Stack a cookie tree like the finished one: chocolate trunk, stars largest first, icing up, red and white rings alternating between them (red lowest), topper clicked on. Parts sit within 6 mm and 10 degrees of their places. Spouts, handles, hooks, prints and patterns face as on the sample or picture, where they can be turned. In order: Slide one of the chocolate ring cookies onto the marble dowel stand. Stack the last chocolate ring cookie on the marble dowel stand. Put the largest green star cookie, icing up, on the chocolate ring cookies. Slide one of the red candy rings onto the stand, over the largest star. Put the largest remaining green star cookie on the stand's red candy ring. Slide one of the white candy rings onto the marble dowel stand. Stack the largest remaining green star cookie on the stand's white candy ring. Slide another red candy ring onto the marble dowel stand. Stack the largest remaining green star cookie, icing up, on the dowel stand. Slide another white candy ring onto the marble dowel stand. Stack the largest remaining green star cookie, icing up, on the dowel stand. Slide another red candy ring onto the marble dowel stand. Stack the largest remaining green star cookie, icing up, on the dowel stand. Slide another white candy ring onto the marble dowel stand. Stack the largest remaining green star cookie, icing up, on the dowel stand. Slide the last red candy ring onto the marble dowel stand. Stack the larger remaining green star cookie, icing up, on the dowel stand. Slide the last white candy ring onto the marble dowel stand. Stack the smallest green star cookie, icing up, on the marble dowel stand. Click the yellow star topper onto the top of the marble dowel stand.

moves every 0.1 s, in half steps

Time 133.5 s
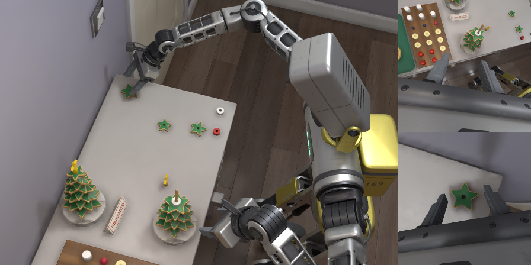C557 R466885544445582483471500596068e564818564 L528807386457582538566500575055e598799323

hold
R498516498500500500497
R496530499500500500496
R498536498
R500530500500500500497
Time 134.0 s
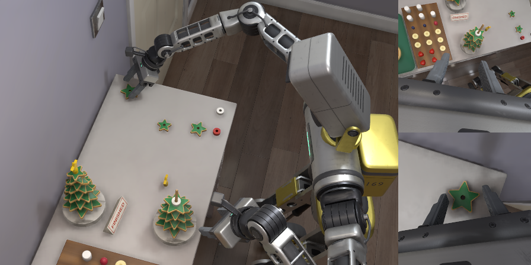C557 R466891543445582483471500596061e563820563 L528807385457582538566500575055e598799323

R500518500
R500506500500500500497
hold
R500500500500500500497
hold
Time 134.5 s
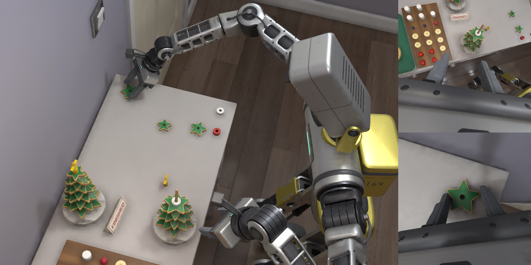C557 R465892543445582483471500596055e562821562 L528807385457582538566500575055e598799323

hold
R500500500500500500497
hold
R500500500500500500496
R500500500500500500509
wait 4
R502480500e501484504
R503458493
R510440468500498500500
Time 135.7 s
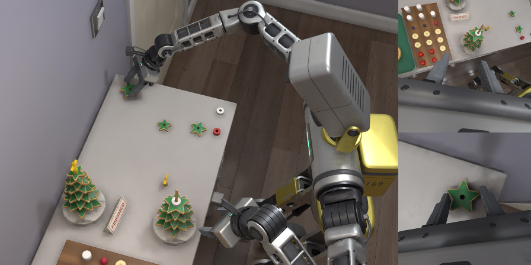C557 R466888543445582483471500596055e563818563 L528807386457582538566500575055e598799323

R518436444500496500500
R525440424500494500500
R529448412500492498500
R530454409500492498500
R530454407500494500500e494464489
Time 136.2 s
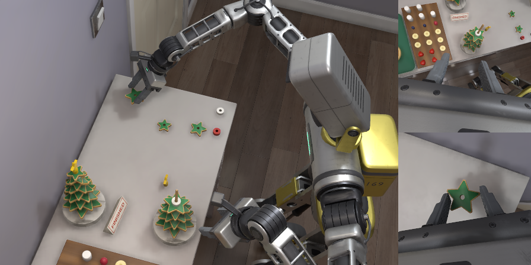C557 R472872522446582480466500594055e565810564 L528807385457582538566500575055e598799323

R530452407500494500500
R530452409500492500500
R530454409498492500500
R530454409498494500500
R530452407500494500500
